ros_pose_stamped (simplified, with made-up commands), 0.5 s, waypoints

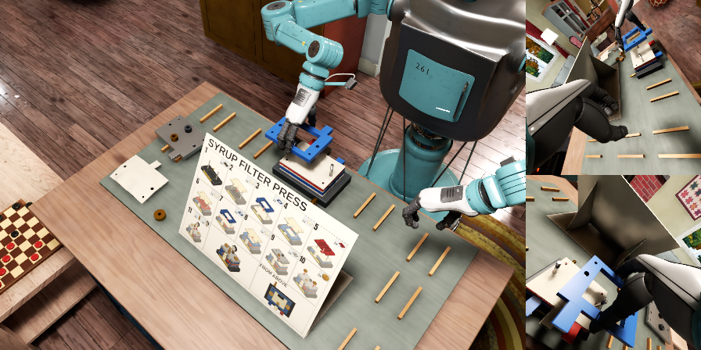R 559 -169 153, 0 0 -100, 100 0 0, 94, tips 15 -9 124, 21 99 125, 4 100 125. L 620 219 210, 0 0 -100, -41 91 0, 34, tips 15 -22 124, 21 -71 125, 4 -71 125. Base. Camera 1196 301 1012, -44 -42 -79, -66 75 -3
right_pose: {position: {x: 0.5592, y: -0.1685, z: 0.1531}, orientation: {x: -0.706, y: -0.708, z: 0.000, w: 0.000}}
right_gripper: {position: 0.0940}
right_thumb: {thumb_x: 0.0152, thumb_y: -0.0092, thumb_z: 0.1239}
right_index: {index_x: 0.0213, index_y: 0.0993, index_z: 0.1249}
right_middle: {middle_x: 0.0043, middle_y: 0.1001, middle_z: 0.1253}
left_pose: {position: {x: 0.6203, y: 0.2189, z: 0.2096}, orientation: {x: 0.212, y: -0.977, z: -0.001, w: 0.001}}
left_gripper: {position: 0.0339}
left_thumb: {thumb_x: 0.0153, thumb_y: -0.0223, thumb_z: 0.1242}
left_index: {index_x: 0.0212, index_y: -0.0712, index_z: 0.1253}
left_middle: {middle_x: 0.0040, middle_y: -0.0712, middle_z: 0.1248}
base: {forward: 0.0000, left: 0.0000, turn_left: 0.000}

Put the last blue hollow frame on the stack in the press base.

right_pose: {position: {x: 0.5603, y: -0.1202, z: 0.1441}, orientation: {x: -0.706, y: -0.708, z: 0.010, w: 0.001}}
right_gripper: {position: 0.0791}
right_thumb: {thumb_x: 0.0161, thumb_y: 0.0239, thumb_z: 0.1269}
right_index: {index_x: 0.0201, index_y: 0.0764, index_z: 0.1262}
right_middle: {middle_x: 0.0042, middle_y: 0.0889, middle_z: 0.1255}
left_pose: {position: {x: 0.6202, y: 0.2189, z: 0.2096}, orientation: {x: 0.212, y: -0.977, z: -0.001, w: 0.001}}
left_gripper: {position: 0.0340}
left_thumb: {thumb_x: 0.0154, thumb_y: -0.0220, thumb_z: 0.1242}
left_index: {index_x: 0.0212, index_y: -0.0713, index_z: 0.1252}
left_middle: {middle_x: 0.0041, middle_y: -0.0707, middle_z: 0.1247}
base: {forward: 0.0001, left: 0.0000, turn_left: 0.000}
